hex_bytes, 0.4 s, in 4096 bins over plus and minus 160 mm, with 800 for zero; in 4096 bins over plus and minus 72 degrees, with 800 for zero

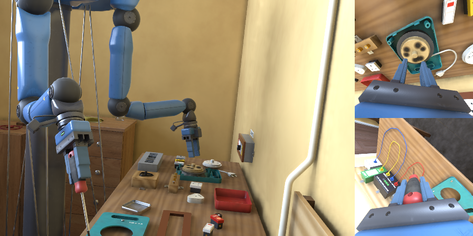R -204 268 818, 33 82 -47, -59 57 58, 33. L 111 384 1634, 21 97 -15, 57 0 82, 34. Base. Camera 489, 1 14 99, 100 -9 0

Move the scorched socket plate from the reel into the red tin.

800800800800800800FFF8568099797FC8007F3A36800800800
